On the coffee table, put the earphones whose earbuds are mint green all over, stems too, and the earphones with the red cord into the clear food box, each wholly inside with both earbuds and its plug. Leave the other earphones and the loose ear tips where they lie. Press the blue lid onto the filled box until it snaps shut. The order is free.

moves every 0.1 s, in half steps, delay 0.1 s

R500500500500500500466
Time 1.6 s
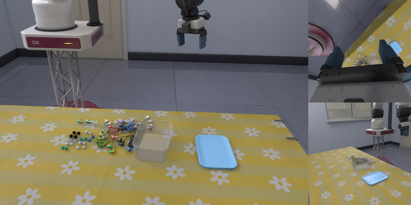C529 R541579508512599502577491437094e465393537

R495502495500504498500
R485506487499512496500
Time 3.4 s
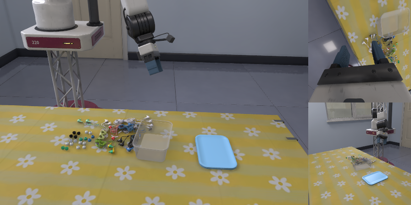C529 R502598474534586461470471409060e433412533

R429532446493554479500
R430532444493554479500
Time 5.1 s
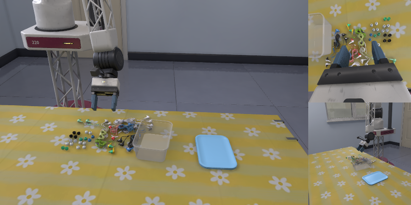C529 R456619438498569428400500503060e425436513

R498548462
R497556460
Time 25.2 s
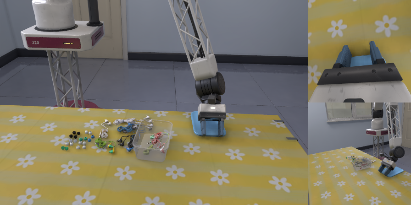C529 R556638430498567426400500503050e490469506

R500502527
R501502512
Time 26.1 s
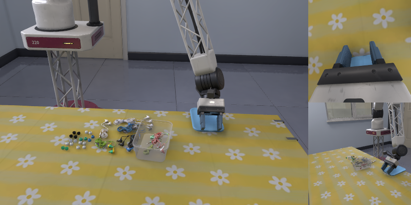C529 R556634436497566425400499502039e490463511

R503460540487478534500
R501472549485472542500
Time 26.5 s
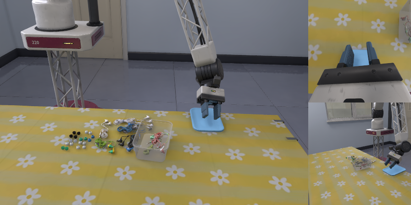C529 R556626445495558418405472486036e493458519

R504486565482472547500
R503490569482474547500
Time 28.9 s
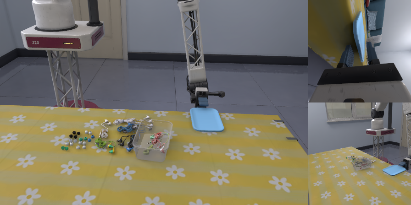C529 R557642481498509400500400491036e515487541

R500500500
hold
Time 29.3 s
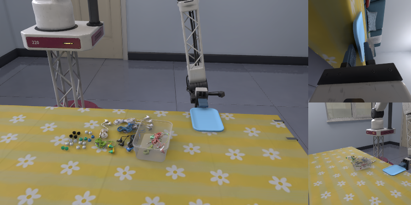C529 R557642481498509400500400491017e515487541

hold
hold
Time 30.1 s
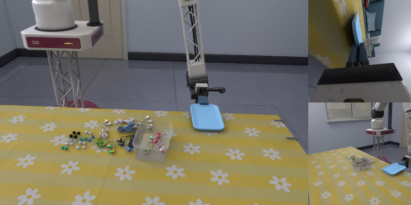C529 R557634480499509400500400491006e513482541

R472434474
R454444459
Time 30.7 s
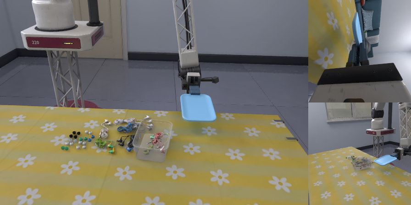C529 R542617466498509400500400491006e504463531

R422494437500510500500
R424500435498510500500
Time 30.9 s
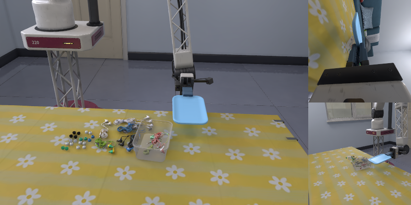C529 R533616459496509401499400491006e499460525

R422504434498510500500
R422506434500510500500
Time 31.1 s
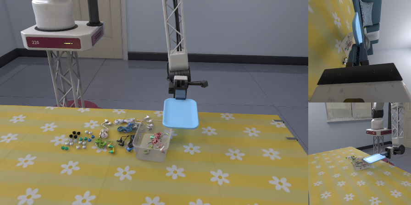C529 R525616452492509401499400491006e496460519

R424506435500510500500
R432506442500508500500
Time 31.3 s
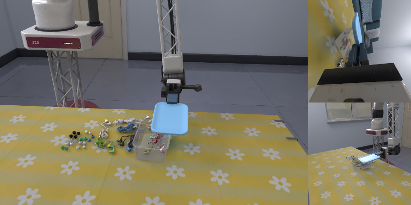C529 R517617444489509401499400491006e492460512

R444504451500506500500
R462502466500504500500
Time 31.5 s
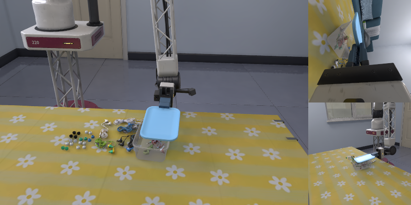C529 R510618438486509401498400491006e489460506

R477500481500504500500
R490500492
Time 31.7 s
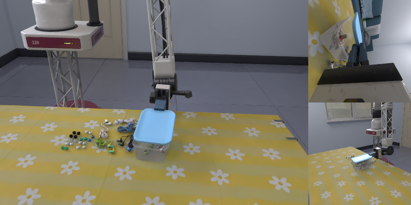C529 R506618435485509402498400491006e486460503

hold
R500500500
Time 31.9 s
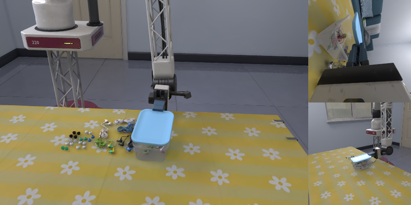C529 R505618434484509402498400491006e485460502

R500500500
R500502500
R500516500
R500530500
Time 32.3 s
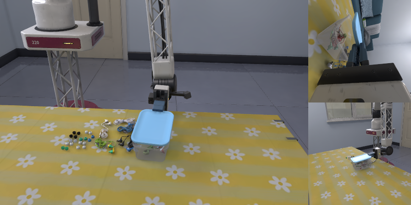C529 R505618434484509402498400491006e485461502

R500528502
R501516506502498500510
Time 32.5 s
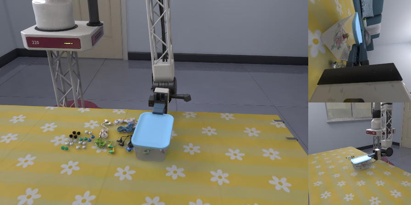C529 R505622434484509402498400491006e486463501

R501504504502498500508
R500498502
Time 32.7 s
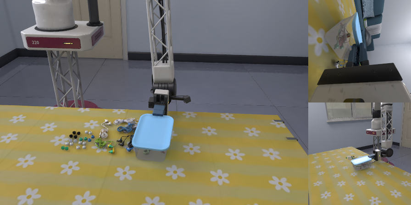C529 R506623435484510402498400491006e487465501

hold
R500496500
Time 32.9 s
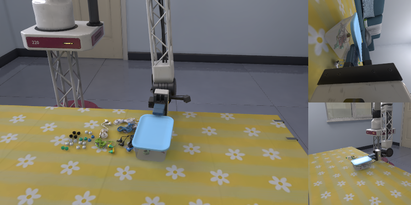C529 R506623435485510402498400490014e487465501

hold
R500500502
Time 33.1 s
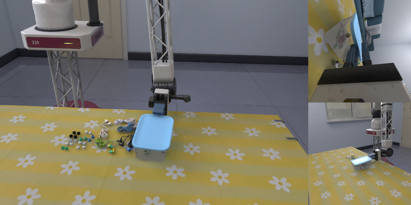C529 R506622435485510402498400490014e487464501

R500502510
R502502516
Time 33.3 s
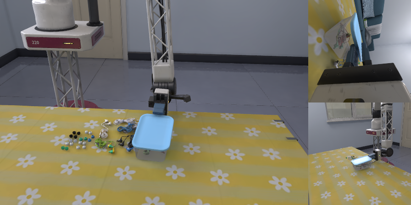C529 R506622436485510402498400490014e487464502

R503508512
R501516506
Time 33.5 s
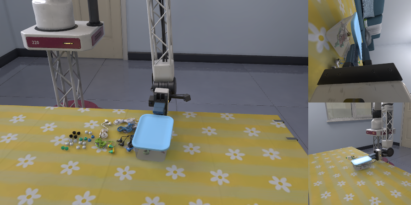C529 R506623437485510402498400490014e487464503

R502514510
R504504516
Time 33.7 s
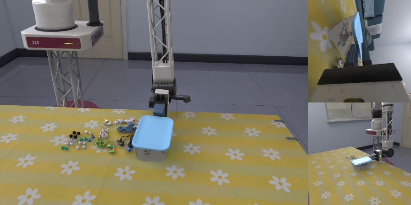C529 R506625438484510402498400490014e488466503

R503500512
hold
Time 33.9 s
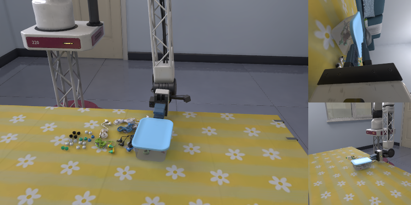C529 R506625439485510402498400490014e489466504

hold
hold
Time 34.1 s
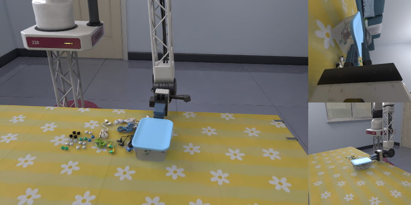C529 R506625440485510402498400490014e489466504

R500488500506500499486
R500474498518500498500
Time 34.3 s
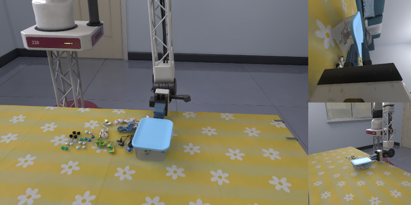C529 R506625440485510402498401490014e489466504

R499460486532502495500
R493456471545502492500
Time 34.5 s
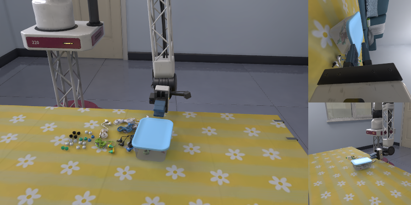C529 R506621439485519403497402482014e487461505

R490472447553500490500
R486494427557500489500
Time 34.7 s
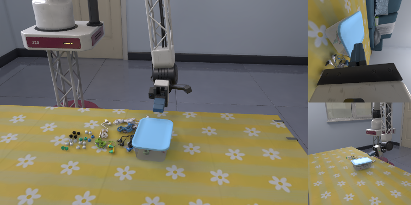C529 R505617435485536408494407464000e482450504

R484508418555500490500
R486508419551500491500
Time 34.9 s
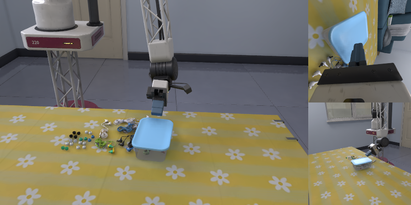C529 R504617427487555417491416446000e475442499

R488508439539500493500
R493504461523500495500
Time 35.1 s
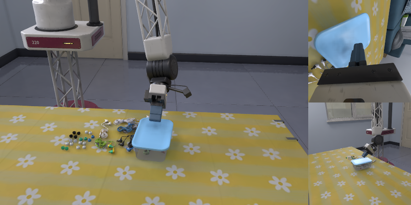C529 R503618418488569428489427432000e469438492

R498502482512500497500
hold
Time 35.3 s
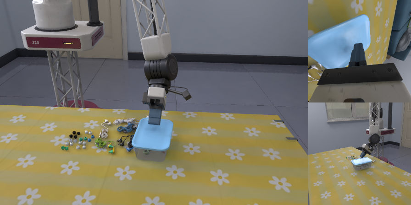C529 R502619415489574433488432427000e467436488

R500500500
hold
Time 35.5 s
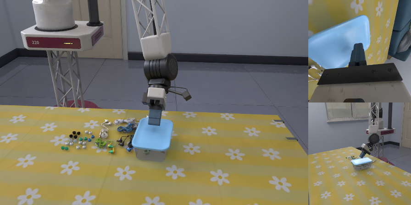C529 R502618415489574434488433427000e466435487

R500504500
R500518500
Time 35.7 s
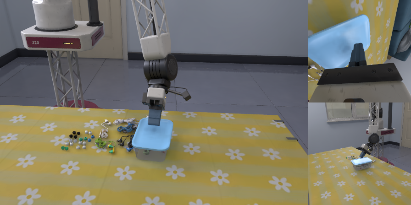C529 R502619415489574434488433427000e466436487

R500530500
R500532500
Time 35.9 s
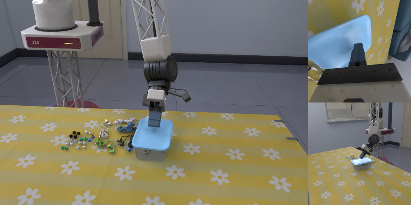C529 R502621415489574434488433427000e466437486

R500524500
R500520500
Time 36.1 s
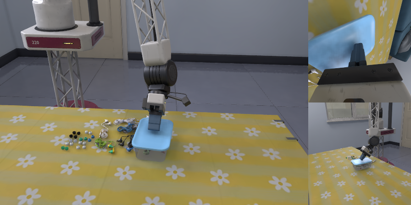C529 R502624415489574434488433427000e468440485

R500518500
R500522502
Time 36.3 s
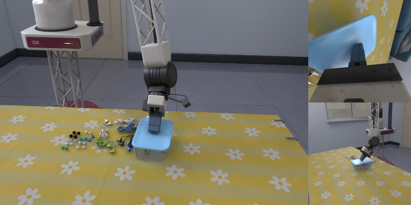C529 R502625415489574434488433427000e468442485

R500526502
R500524500
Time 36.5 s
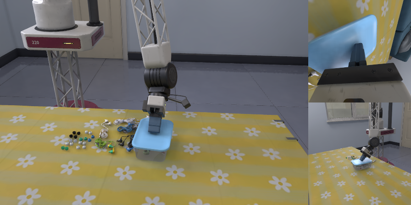C529 R502626415489574433488433427000e468442485

hold
hold
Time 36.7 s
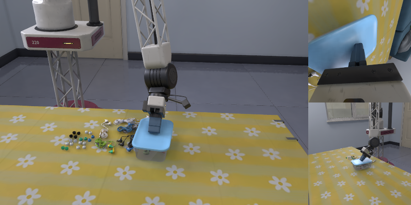C529 R502626415489574433488432427000e469442485

R498490502
R499458506502500500540
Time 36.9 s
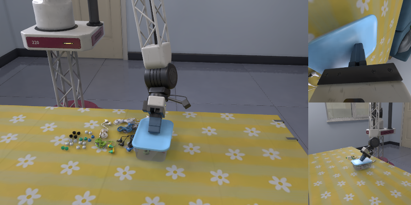C529 R502626415489574433488432427000e469442485

R504434520496500501540
R508426537490500502540
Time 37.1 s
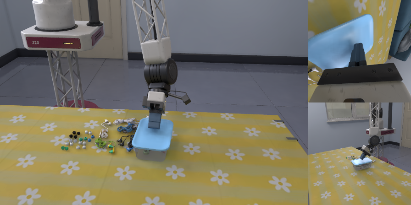C529 R502620416489574433488432427000e468439486

R509430551486500501540
R510436555484500502540
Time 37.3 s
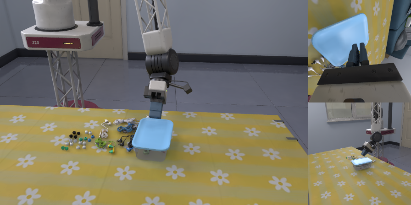C529 R503612421489570430488429430013e467433491

R508452543488500503540
R504468528493500504540
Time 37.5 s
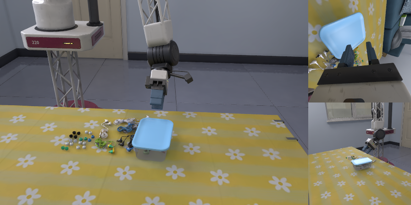C529 R504606427488566426489425435042e466428498

R501484512496500501540
R501496504498500500531
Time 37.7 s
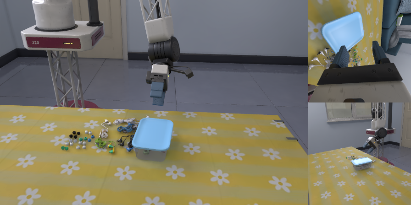C529 R504603429488565425490424436071e466425501

hold
hold
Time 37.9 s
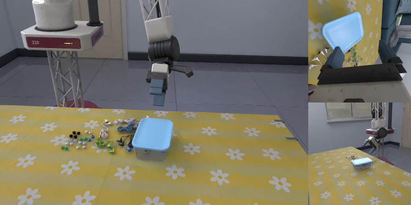C529 R504603429488564424490423437094e466425502

hold
hold
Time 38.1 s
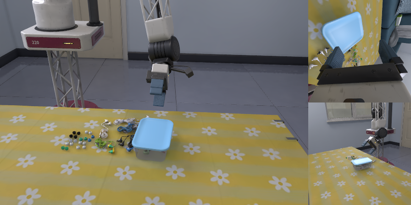C529 R504603429488564424490423437094e466425502

hold
hold
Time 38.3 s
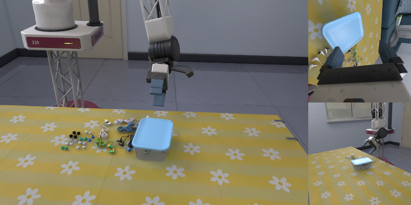C529 R504603429488564424490423437094e466425502

hold
hold
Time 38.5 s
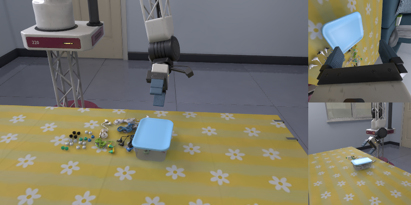C529 R504603429488564424490423437094e466425502

hold
hold
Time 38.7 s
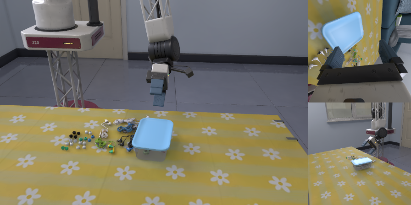C529 R504603429488564424490423437094e466425502

hold
hold
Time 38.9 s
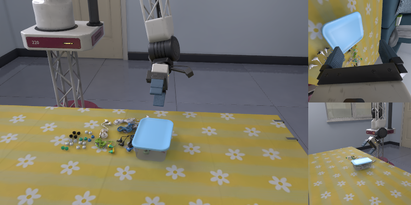C529 R504603429488564424490423437094e466425502

hold
hold
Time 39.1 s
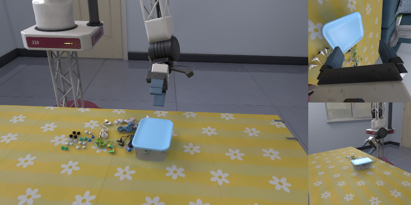C529 R504603429488564424490423437094e466425502

done
